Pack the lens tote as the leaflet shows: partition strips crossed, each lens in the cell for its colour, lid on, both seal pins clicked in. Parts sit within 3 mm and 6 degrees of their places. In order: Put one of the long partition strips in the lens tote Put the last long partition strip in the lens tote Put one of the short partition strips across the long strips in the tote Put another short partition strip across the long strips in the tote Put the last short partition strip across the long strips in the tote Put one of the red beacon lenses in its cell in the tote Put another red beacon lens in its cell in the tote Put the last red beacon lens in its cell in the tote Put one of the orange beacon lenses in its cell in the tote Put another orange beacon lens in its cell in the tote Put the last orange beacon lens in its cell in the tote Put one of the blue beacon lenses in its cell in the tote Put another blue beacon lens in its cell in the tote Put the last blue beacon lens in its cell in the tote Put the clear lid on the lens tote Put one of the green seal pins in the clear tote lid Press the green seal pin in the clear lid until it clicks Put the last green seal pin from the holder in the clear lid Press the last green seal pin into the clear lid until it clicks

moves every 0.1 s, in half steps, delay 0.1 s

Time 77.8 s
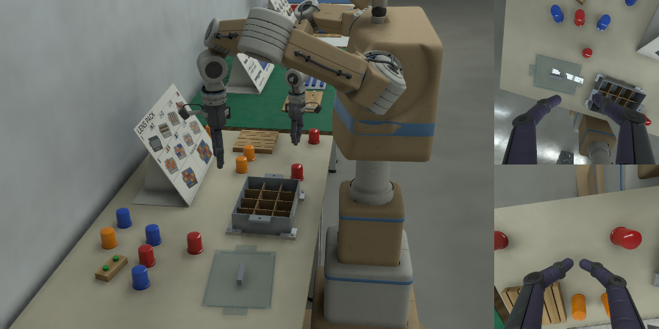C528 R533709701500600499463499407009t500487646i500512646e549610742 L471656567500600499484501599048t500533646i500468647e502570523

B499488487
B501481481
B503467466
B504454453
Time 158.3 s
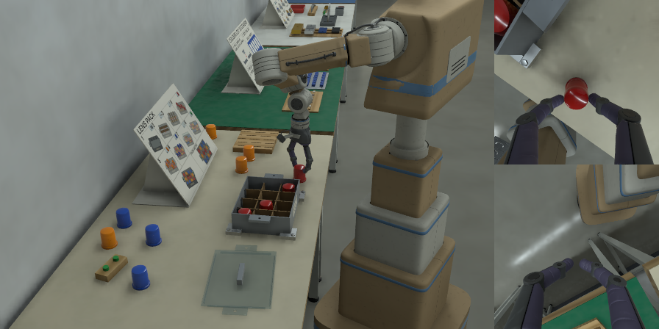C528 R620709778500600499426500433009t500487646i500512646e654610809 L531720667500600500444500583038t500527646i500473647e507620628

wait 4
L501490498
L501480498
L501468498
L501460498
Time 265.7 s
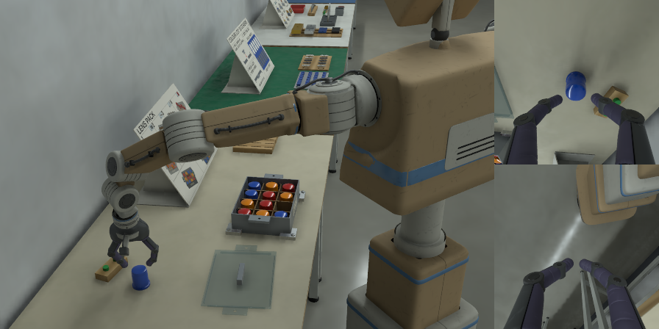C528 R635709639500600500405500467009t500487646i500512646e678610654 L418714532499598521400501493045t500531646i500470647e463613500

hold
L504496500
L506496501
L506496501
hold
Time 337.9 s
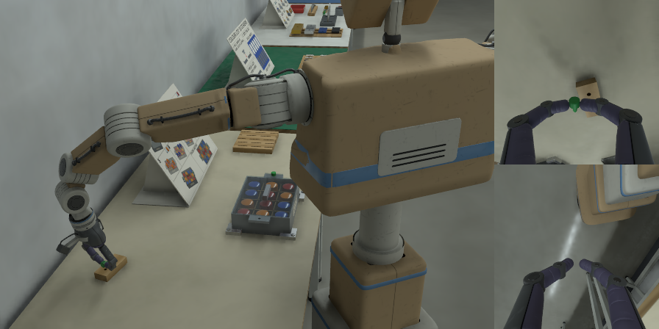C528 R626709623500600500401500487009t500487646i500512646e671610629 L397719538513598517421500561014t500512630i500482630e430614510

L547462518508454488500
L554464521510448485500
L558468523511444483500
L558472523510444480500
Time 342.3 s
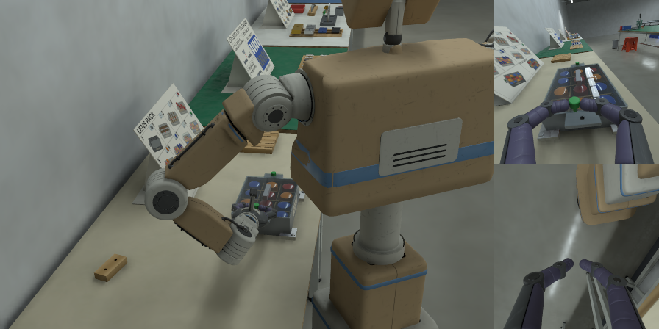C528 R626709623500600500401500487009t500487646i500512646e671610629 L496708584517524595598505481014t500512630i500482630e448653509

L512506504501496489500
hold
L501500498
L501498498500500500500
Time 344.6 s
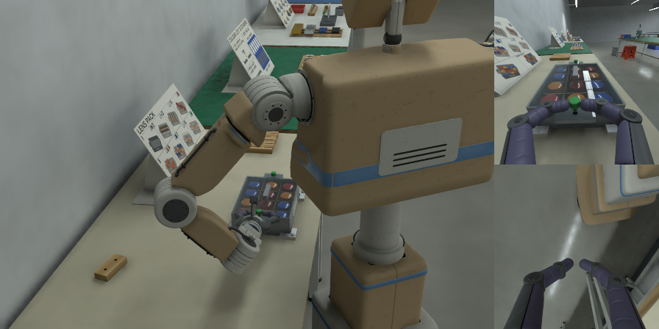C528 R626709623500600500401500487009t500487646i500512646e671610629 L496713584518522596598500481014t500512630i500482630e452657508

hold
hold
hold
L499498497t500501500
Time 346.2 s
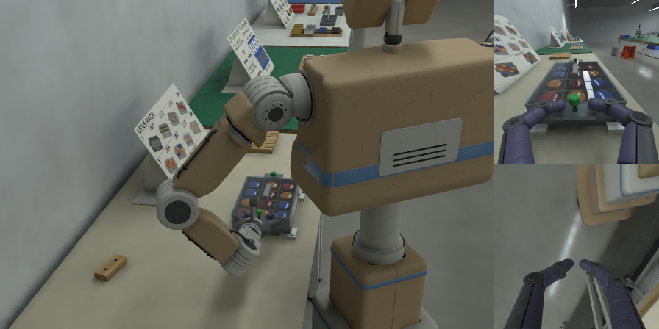C528 R626709623500600500401500487009t500487646i500512646e671610629 L496714584518522596598500481030t500524630i500477631e452657508

L501468498
L501460498499502506500
L499466497495506518500
L501478498491508529500
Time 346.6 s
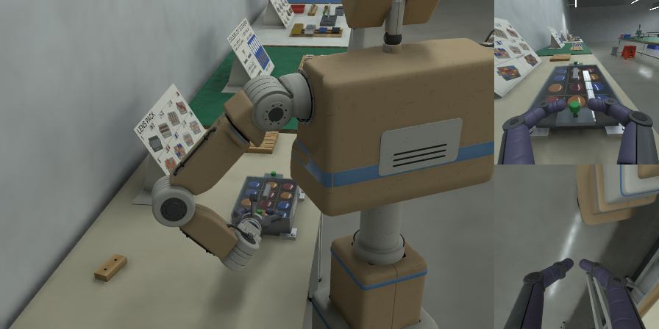C528 R626709623500600500401500487009t500487646i500512646e671610629 L497708584518524595598503481030t500524630i500477631e448652507

L501484498489510535500
L501488498488512536500
L499490497488512536500
L501490498488514536500
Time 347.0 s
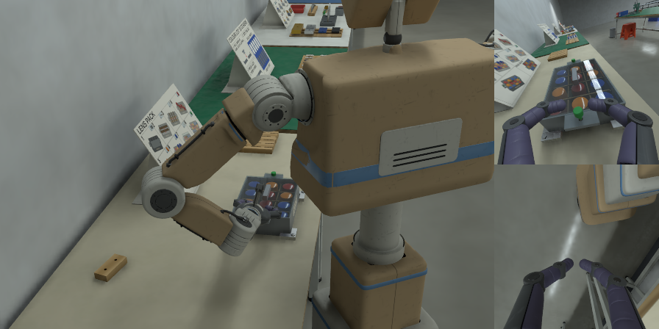C528 R626709623500600500401500487009t500487646i500512646e671610629 L496706584517536592593524473030t500524630i500477631e444647507

L501492498486516536500
L501492498486516536500
L500492500486518536500
L499492497486520536500
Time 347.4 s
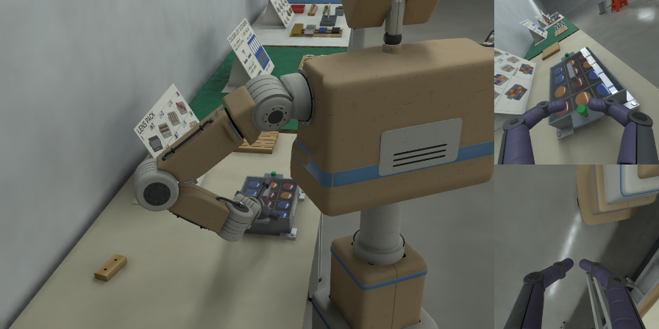C528 R626709623500600500401500487009t500487646i500512646e671610629 L496705584516549586581544460030t500524630i500477631e441643508

L499494497487520534500e485480517
L501494498485522533500
L500494500485522533500
L500494500485524533500
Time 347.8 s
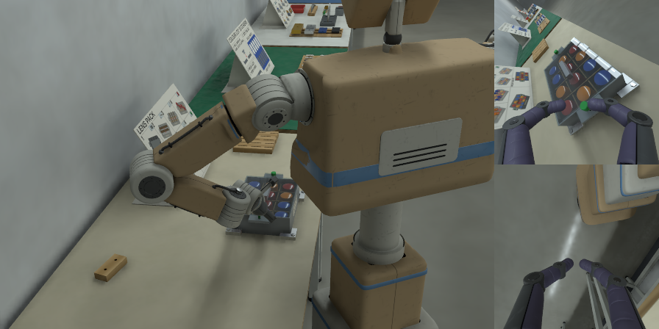C528 R626709623500600500401500487009t500487646i500512646e671610629 L496705584515561578561556444030t500524630i500477631e439640511

L501494498485526533500
L503494499483528532500
L503496499482528531500
L503496499482530531500
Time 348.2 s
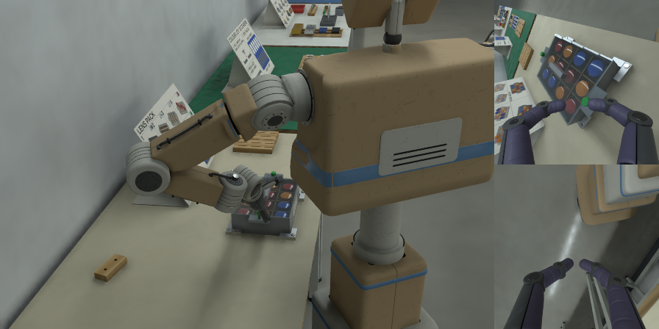C528 R626709623500600500401500487009t500487646i500512646e671610629 L496705584513572568536561429030t500524630i500477631e436636515

L503496499483532529500
L504496497482534527500
L505496496482534527500
L501498494479536527500e499446628
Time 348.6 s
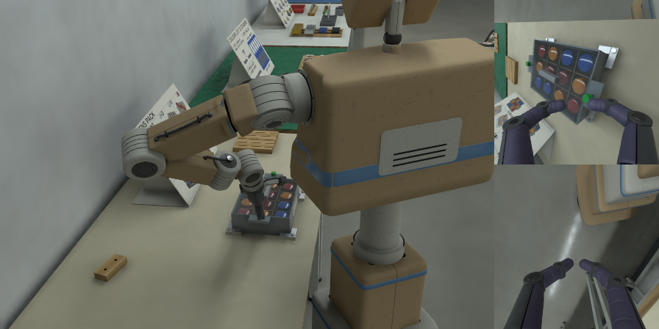C528 R626709623500600500401500487009t500487646i500512646e671610629 L497704584512582556505556417030t500524630i500477631e434629526

L498500495479538527500
L490502497477538526500
L495504497475540526500
L495504497474540525500e546446612
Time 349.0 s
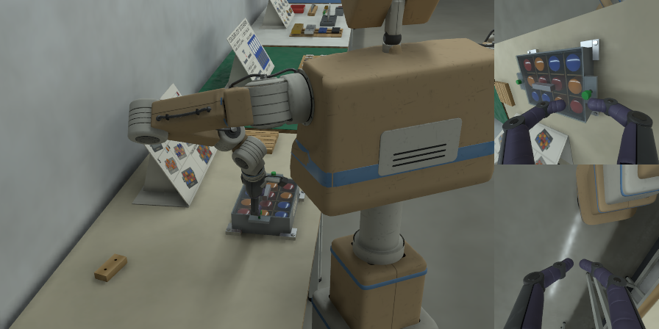C528 R626709623500600500401500487009t500487646i500512646e671610629 L496704584509590543473544414030t500524630i500477631e437619550

L497502496475542523500
L499500497474542520500
L502500496473544517500
L501500498473546517500
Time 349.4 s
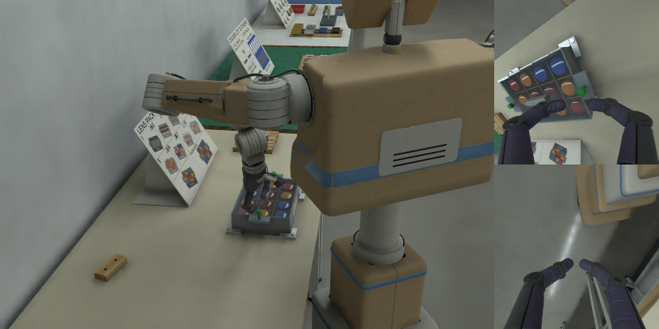C528 R626709623500600500401500487009t500487646i500512646e671610629 L496705583505597525442524422030t500524630i500477631e444611564

L501502498475546514500
L501502498477542510500
L501502498480536508500
L501502498484528505500
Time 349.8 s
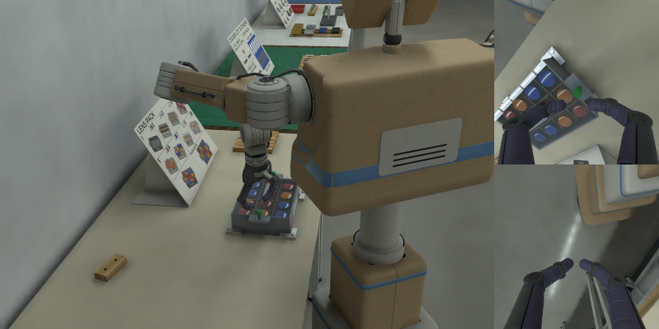C528 R626709623500600500401500487009t500487646i500512646e671610629 L496705583501600508419506441030t500524630i500477631e450609571

L501502498487520502500
L501500498493512501500
L499500497
L499498497500502500500
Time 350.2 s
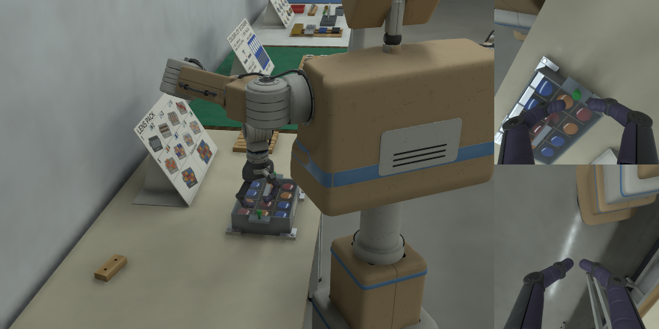C528 R626709623500600500401500487009t500487646i500512646e671610629 L496706583500600500412500452030t500524630i500477631e452608573

hold
L499498497
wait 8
Lt500493500i500505500
hold
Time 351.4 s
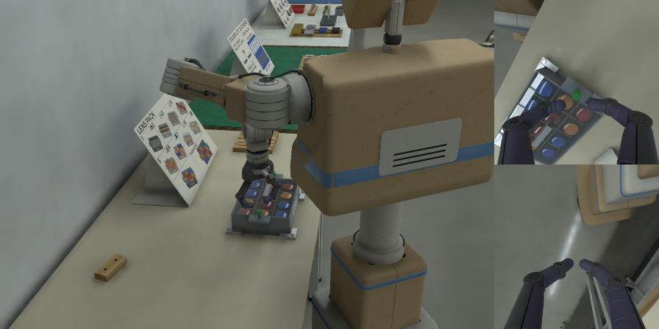C528 R626709623500600500401500487009t500487646i500512646e671610629 L496706583500600500412500453028t500523630i500478631e452609572

Li500505500
Li500505500
Lt500499500i500505500
Lt500498500i500505500
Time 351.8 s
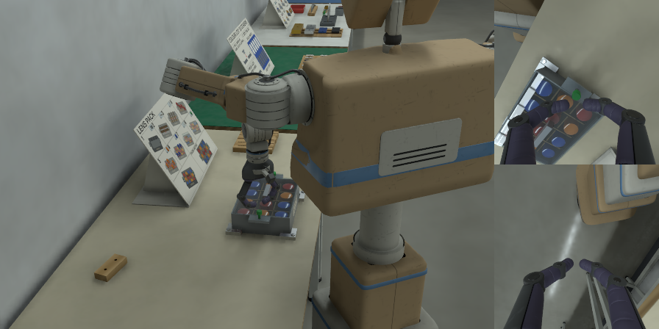C528 R626709623500600500401500487009t500487646i500512646e671610629 L496706583500600500412500453016t500517630i500484631e452609572

Lt500497500i500505500
Lt500496500i500505500
Lt500496500i500505500
Lt500496500i500505500
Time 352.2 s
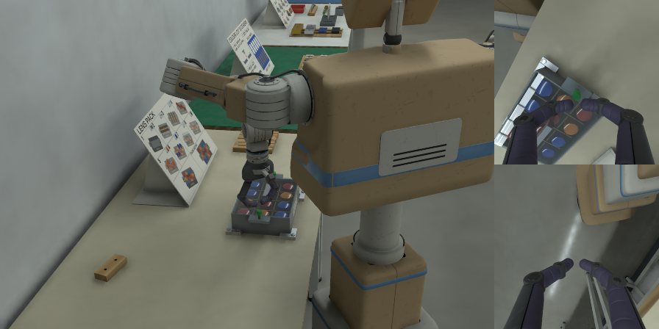C528 R626709623500600500401500487009t500487646i500512646e671610629 L496706583500600500412500453007t500513630i500490631e452609572

Lt500496500i500505500
Lt500496500i500505500
Lt500496500
Lt500496500
Lt500497497i500506496
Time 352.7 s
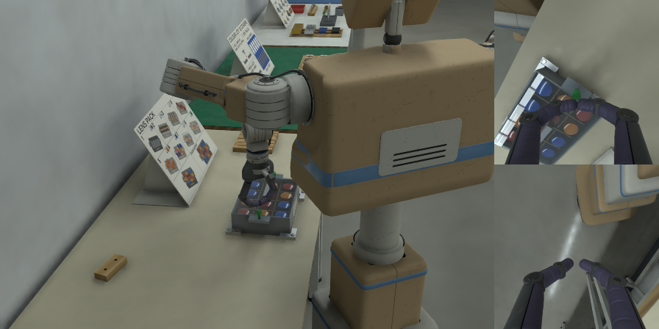C528 R626709623500600500401500487009t500487646i500512646e671610629 L496706583500600500412500453000t500507631i500494632e452609572

Lt500491493i500515490
L501500498t500486489i500523482
L501512498t500484488i500525480
L502526496
L500530496t500485489e509518505
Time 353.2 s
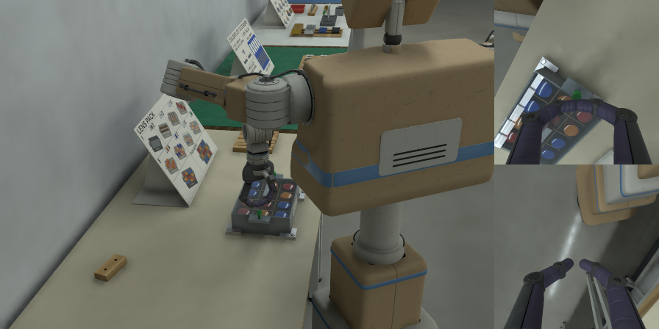C528 R626709623500600500401500487009t500487646i500512646e671610629 L496709583500600500412500453000t500506629i500496630e452611573

L501526498500500500500e504512505
L501522498e505514503
L501520498e501520498
L501518498e501518498
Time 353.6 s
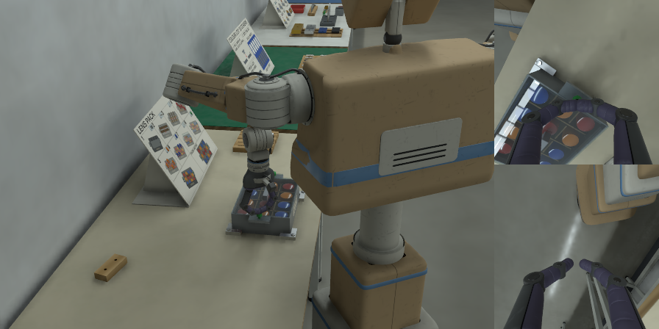C528 R626709623500600500401500487009t500487646i500512646e671610629 L496713583500600500412500453000t500506629i500496629e453613573

L500518500i500523482e503516499
L500514500
hold
hold
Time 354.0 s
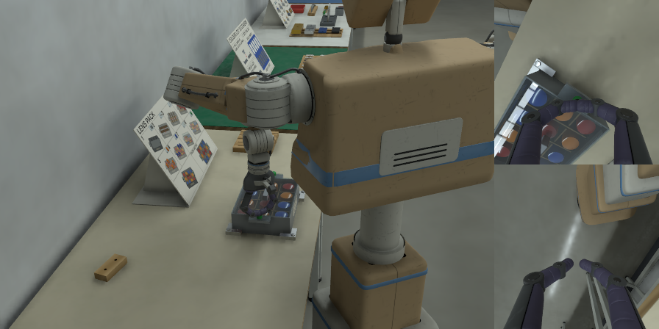C528 R626709623500600500401500487009t500487646i500512646e671610629 L496715583500600500412500453000t500507628i500497629e453614573

L498482499t500487492i500521485
L498452499t500496497i500508494
L500420500t500510502i500490500
L502408496t500515502i500483502
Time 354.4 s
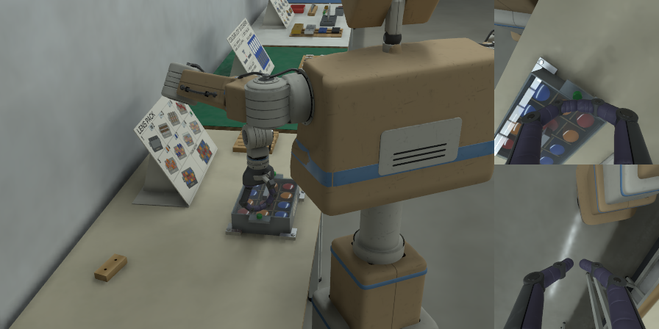C528 R626709623500600499401500487009t500487646i500512646e671610629 L496706583500600500412500453000t500508629i500496629e452608573

L500418496i500483502e496432495
L499432497e498442495
L499454497
L499472497
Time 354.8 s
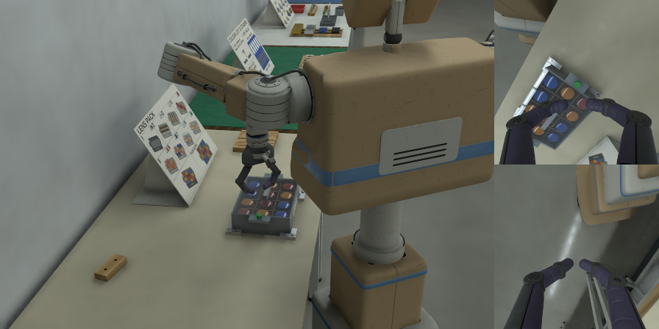C528 R626709623500600500401500487009t500487646i500512646e671610629 L496693583500600500412500453026t500522631i500480631e451597572

hold
L499494497
hold
hold
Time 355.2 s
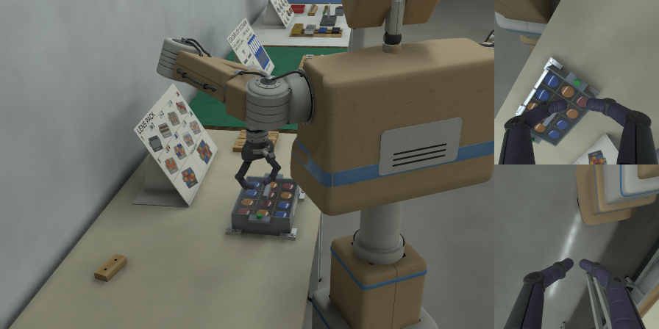C528 R626709623500600500401500487009t500487646i500512646e671610629 L496691583500600500412500453027t500522631i500479631e451596571

hold
hold
hold
hold
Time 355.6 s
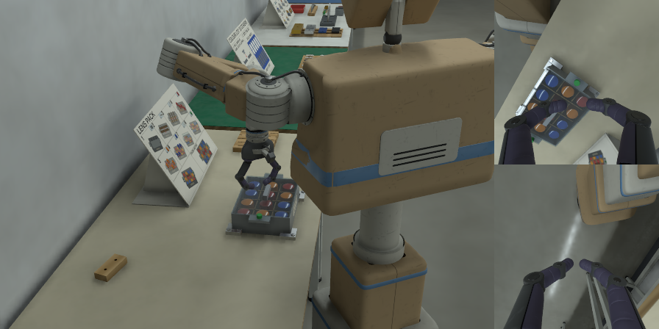C528 R626709623500600500401500487009t500487646i500512646e671610629 L496691583500600500412500453027t500522631i500479631e451596571

hold
hold
hold
hold
